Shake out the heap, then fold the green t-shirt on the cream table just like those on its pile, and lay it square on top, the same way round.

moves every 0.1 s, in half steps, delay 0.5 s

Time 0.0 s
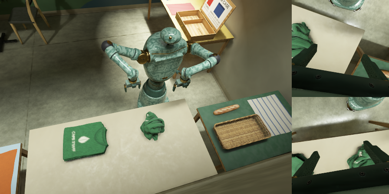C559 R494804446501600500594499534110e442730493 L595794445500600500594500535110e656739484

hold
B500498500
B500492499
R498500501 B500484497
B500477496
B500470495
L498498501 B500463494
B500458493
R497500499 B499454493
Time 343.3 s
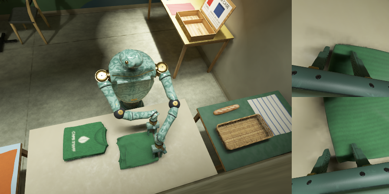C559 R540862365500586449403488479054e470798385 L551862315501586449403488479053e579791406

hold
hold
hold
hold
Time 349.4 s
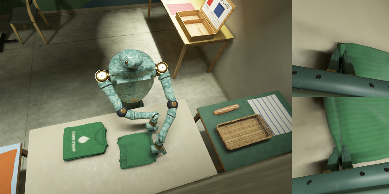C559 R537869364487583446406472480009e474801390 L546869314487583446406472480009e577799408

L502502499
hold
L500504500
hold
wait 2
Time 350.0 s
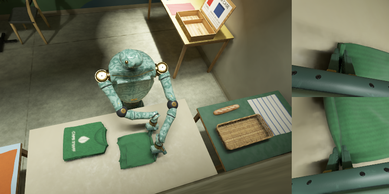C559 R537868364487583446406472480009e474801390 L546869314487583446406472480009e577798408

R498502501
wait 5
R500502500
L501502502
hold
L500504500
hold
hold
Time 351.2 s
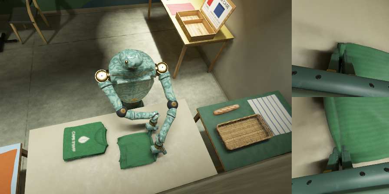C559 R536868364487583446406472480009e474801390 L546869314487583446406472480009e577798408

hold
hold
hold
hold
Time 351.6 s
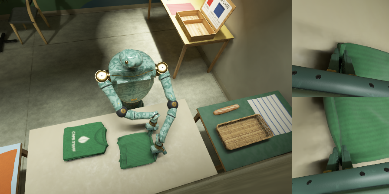C559 R536868364487583446406472480009e474801390 L546869314487583446406472480009e577798408

hold
hold
hold
L500502500
hold
L500504500
hold
hold
hold
hold
L500502500
hold
hold
L500504500
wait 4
L500502500
hold
hold
R498498501 L500498500
R497490499501500497500 L498490501501500497500
R495478499501500495500 L496478500501500495500
R492466498503500493500 L492466498501500495500
R492456498503500493500 L492456498500500493500
R493450500502500492500 L490450499502500492500
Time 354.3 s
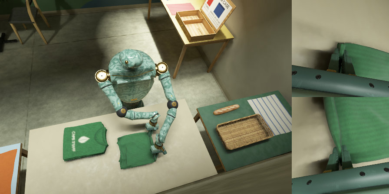C559 R536868364487583446406472480009e474801390 L546869314487583446406472480009e577798408

R493448500501500490500 L493446500504500491500
R492446498501502490500 L493446500504500491500
R493446497502502492500 L493448500503500489500
R496446500504500491500 L493446500503500489500
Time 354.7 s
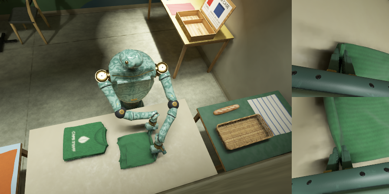C559 R535864364490584447405475479008e471799386 L546864314490584446405475480008e578795407

R496448500503500489500 L496446500503500489500
R495448499503500489500 L494446501503500489500
R497446499503500489500 L496446500503500489500
R497446499501502490500 L497446499503500489500
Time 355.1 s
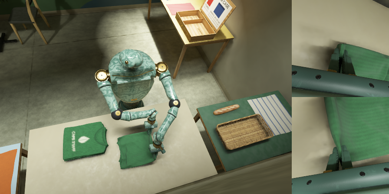C559 R534853364496585448404482479008e465794381 L544854314495585448404482479008e578788405

R497446499501502490500 L498446501503500489500
R500446500503500489500 L498446501503500489500
R503446501503500489500 L500446500502500487500
R503446501503500489500 L503446501502500487500
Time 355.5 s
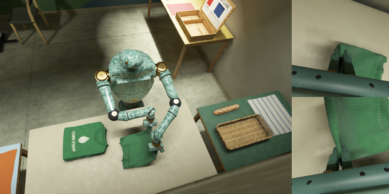C559 R533843363501586449403489479008e460789377 L543844314501586449403488479008e578780403

R504444500503500489500 L505444501502500487500
R507444503503500489500 L508444502502500487500
R510444501502500487500 L509444504503500486500
R513446502502500487500 L511444503503500486500
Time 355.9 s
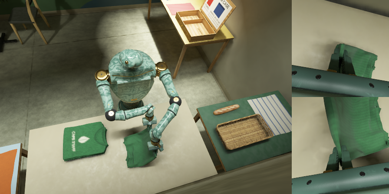C559 R532831363509587451402498479008e456783374 L542831314508587451402497479008e576772401

R514446503502500487500 L514444503503500486500
R515444505504500488500 L515446505503500486500
R516444504504500488500 L516446504503500486500
R516448504502502487500 L516446504502500487500
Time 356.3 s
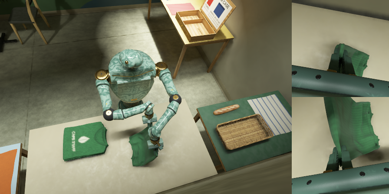C559 R533821363515587452402505479008e454778373 L543821314515586452402505479008e574764400

R517448506502502487500 L517448506502500487500
R519448508502500487500 L520450509503500486500
R522446510502500485500 L522448510503498486500
R526446512502500485500 L526444512502498485500
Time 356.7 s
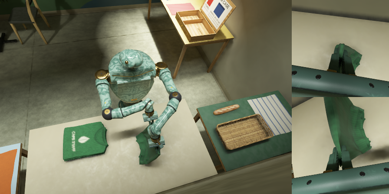C559 R536808364524586454403515479008e453772372 L546808314523586454403515479008e572756401

R530446515502500485500e517486506 L531444516502500485500
R535450519502500485500e523488507 L533448520502500485500
R537460522503500486500e523492507 L537460522505500485500
R537470522503500486500 L537470522505500485500
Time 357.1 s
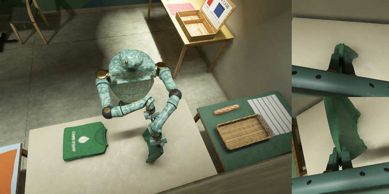C559 R540797365531584456405524480008e454767372 L550798315531584455405524480008e570749402

R535480523502500487500 L536482525503500486500
R534490526501500490500 L533490527501500490500
R534496529499500491500 L534496529502500492500
R533498532499500491500 L535496531502500492500
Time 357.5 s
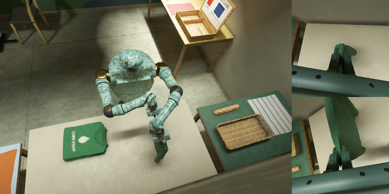C559 R546786368540581458408535481008e457764373 L556786318539581457408534480008e571742404

R532498534502500492500 L532498534502500492500
R533496539502500492500 L533496539502498492500
R535494542502498492500 L533496543502498492500
R534496545502498492500 L534496545502500492500
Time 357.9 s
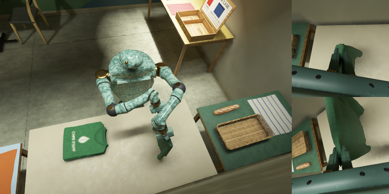C559 R553782373546579459411542481008e463763375 L563782323546578459411542481008e576737408

R533496548502500492500 L535498547502500492500
R533496548499500491500 L533496548502500492500
R535496551499500491500 L534496552502500492500
R535496554502500492500 L535496554503500493500
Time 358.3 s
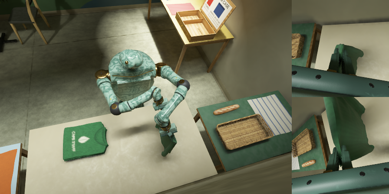C559 R560782380550576460414547482008e468763377 L570782330550576459414547481008e583734412

R531496551502500492500 L531498551503498493500
R527498545 L527498545503498493500
R520498533500500496500e526504520 L519498531503500493500
R512498521 L512498521
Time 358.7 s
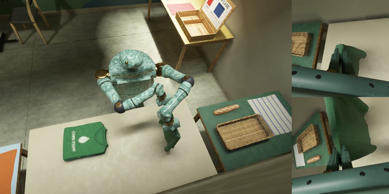C559 R568781389555574461417552482008e475762381 L578782340554574460416552482008e591731419

R503498510501500497500
hold
R498498501 L498500501
hold
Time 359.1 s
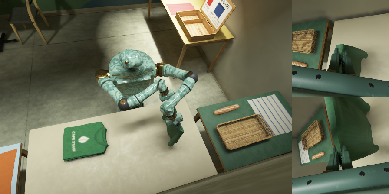C559 R574781400558572461419556483008e482761386 L584781350558572461419556482008e597728426

L501498502499500498500
hold
L498498501
hold
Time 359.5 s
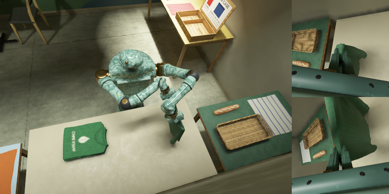C559 R576781402559571461420557483008e483762388 L586781353559571462420557483008e599728428

hold
hold
hold
hold
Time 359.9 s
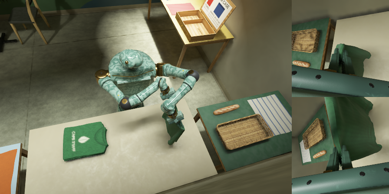C559 R576781402559571462420557483008e483762388 L586781353559571461420557483008e599728428

hold
hold
hold
hold
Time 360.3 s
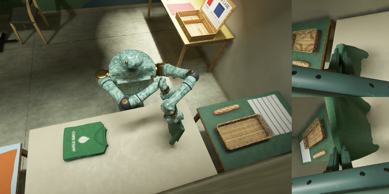C559 R576781402559571462420557483008e483762388 L586781353559571461420557483008e599728428

hold
hold
hold
hold
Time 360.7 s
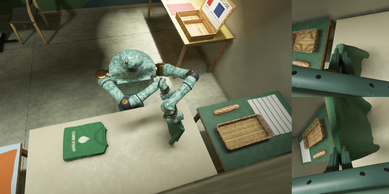C559 R576781402559571462420557483008e483762388 L586781353559571461420557483008e599728428

hold
hold
hold
B500498500
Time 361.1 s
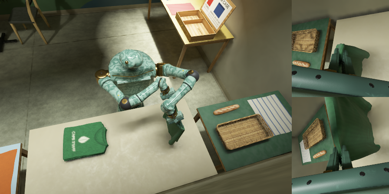C559 R576781402559571462420557483008e483762388 L586781353559571461420557483008e599728428

B499492500
B498485500
B497478500
B497471500
B496464500
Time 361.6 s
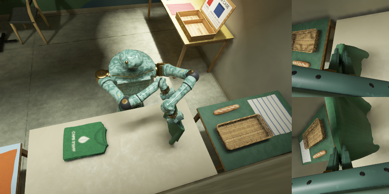C559 R576781402559571462420557483008e483762388 L586781353559571461420557483008e599728428

B495459500
B494453500
B494448500
B494444500
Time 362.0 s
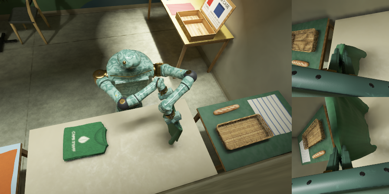C559 R571781402559571461420557483008e478762387 L580781352559571461420557483008e593728428

B493441499
B492439500
B492437500
B493435500
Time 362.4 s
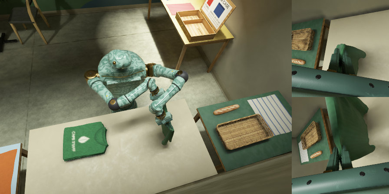C559 R556781400559571462420557483008e461762385 L566782351559571461420557483008e576728426

B493435500
B492436499
B492437499
B493439500
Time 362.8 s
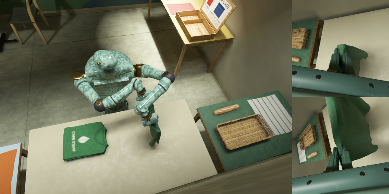C559 R532781397559571461420557483008e436762382 L542782348559571461420557483008e552728423

B494442500
B494446500
B494451500
B494456500
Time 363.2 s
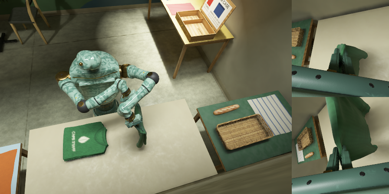C559 R501781393559571461420557483008e409762379 L511782344559571461420557483008e524728420

B495462500
B496467500
B497474500
B498481500
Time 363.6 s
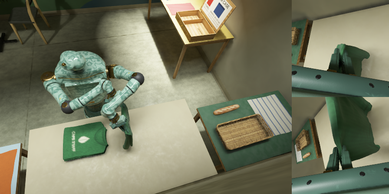C559 R476781391559571461420558483008e384762376 L486781341559571461420557483008e500728417

B499488500
hold
hold
hold
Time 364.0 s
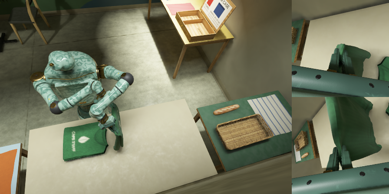C559 R461781389559571461420558483008e367762374 L471781340559571461420557483008e483728415

hold
hold
hold
hold
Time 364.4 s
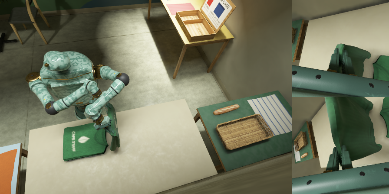C559 R454781388559571461420558483008e362762374 L464781339559571461420557483008e477728414

hold
hold
hold
hold
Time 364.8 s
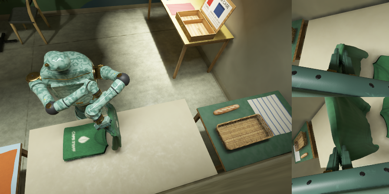C559 R454781388559571461420557483008e362762374 L464781339559571461420557483008e477728414

hold
hold
hold
hold
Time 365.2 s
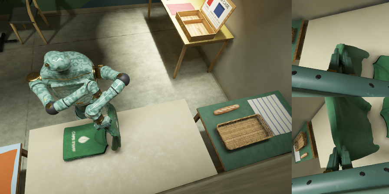C559 R454781388559571461420557483008e362762374 L464781339559571461420557483008e477728414

hold
hold
hold
hold
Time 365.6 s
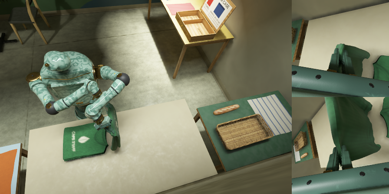C559 R454781388559571461420557483008e362762374 L464781339559571461420557483008e477728414

hold
hold
hold
R496502500 L496502500
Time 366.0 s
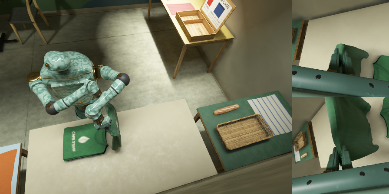C559 R454781388559571461420557483008e362762374 L464781339559571461420557483008e477728414

R493506500 L493506500
R486512499 L485512498
R479518496 L479516496
R472520496 L473520493
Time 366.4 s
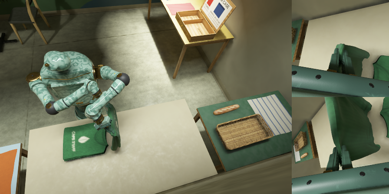C559 R454781388559571461420557483008e362762374 L464781339559571461420557483008e477728414

R469522495 L468520493
R466520494 L465518493
R466516494 L465516493
R464514494 L464514494
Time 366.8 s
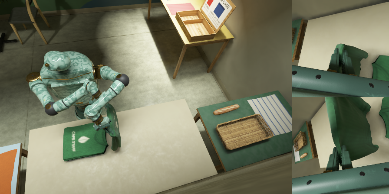C559 R453782388559571461420557483008e361763373 L463783339559571461420557483008e476728413

R463510492 L464510494
R463508492 L461508493
R461506493 L460506491
R461506493 L460506491
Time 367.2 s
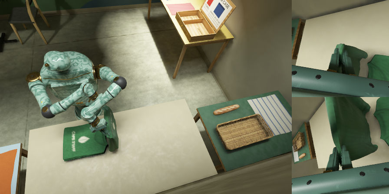C559 R446787387559571461420558483008e355766369 L456788337559571461420557483008e473730408

R460508491 L461506493
R461510493e468512486 L461510493
R464512494 L463512492
R464514494 L464514494
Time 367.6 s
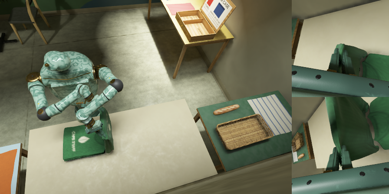C559 R438790385559571461420558483008e349767365 L448790335559571461420557483008e467731404

R464516494 L464514494
R464516494 L464516494
R464518494 L465518496
R466518494 L466518494
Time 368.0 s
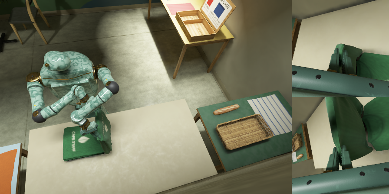C559 R430792383559571461420558483008e342768361 L440792333559571461420557483008e461732399

R466520494 L466518494
R467520496 L466520494
R467522496 L466520494
R468522493e467526496 L467522496
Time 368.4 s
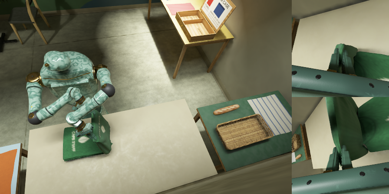C559 R422795381559571461420558483008e335771359 L432796331559571461420557483008e454734395

R468524493e467528499 L467524496
R469526495e467526499 L469524495
R469526495e465524500 L469524495
R469526495e466524502 L469526495
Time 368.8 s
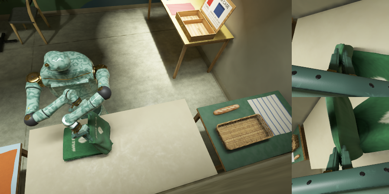C559 R416799380559571461420558483008e327774357 L426800330559571461420557483008e448737392

R470524497e464524503 L471526494
R470526497 L472526496
R470526497 L470524497
R469528495 L470526497
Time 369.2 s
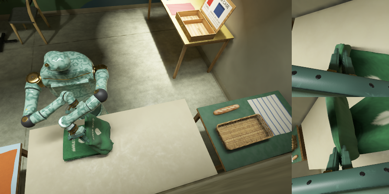C559 R409805378559571461420558483008e320779357 L418806329559571461420557483008e442741389

R469528495 L469526495
R471526494 L471526494
R472526496 L474526495
R475526497499500503500 L476524496
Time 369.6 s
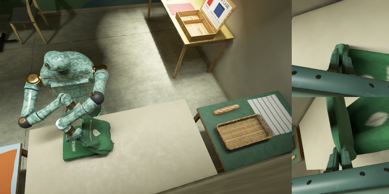C559 R402810377559571461420558483008e313785357 L412811327559571461420557483008e436745387

R479522496 L477520497
R485514498500500500500 L486514499
R490508499 L491508501
R496502500 L496504500
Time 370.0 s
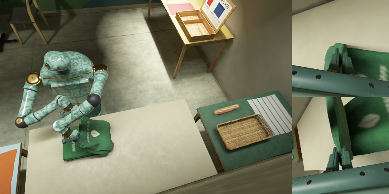C559 R396816376559571461420558483008e304790359 L406817326559571461420558483008e429750385

hold
hold
hold
hold
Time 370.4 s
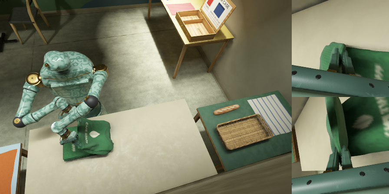C559 R392820375559571462420557483008e298793360 L402821325559571461420558483008e425754384

hold
R498500501
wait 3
R501498502 L501498502 B500499500
R503498501 L504498502 B500498500
R505498501 L505498501 B500497500
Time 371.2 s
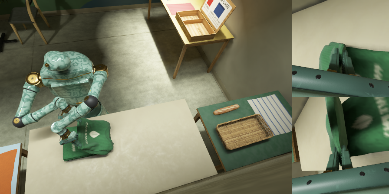C559 R392821375559571461420557483008e297793361 L402822325559571461420557483008e424755384

R508498502 L510498501 B500496500
R514500503 L514498503 B499494500
R515500502 L516500504 B499492500
R516498504 L516500504 B499491500
R519498505 L518498503 B499490500
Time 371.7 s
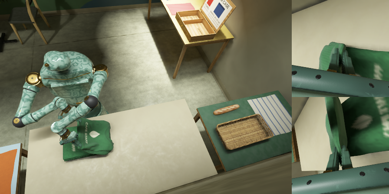C559 R392821375559571461420557483008e297793361 L402821325559571461420557483008e424755384

R525498506 L524498504 B499489500
R526498505 L526498505 B499487500
R526498505 L529498506 B499486500
R528498504 L529498506 B499485501
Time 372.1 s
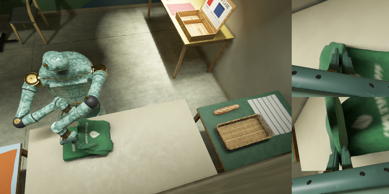C559 R392821375559571461420557483008e298793360 L402821325559571461420557483008e424754384

R531498505 L531498505 B499485501
R532500507 L534500506 B499484500
R533500508 L532500507 B499484500
R532498507 L534498506 B499483500
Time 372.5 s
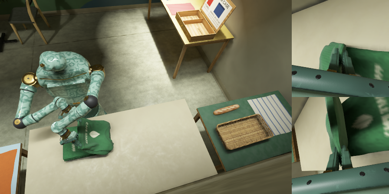C559 R392821375559571461420557483008e299793359 L402821325559571461420557483008e424753383

R534498506 L535498507 B498483500
R535498507 L535498507 B498483500
R535498507 L535498507 B499483500
R534498506 L534498506 B499483500
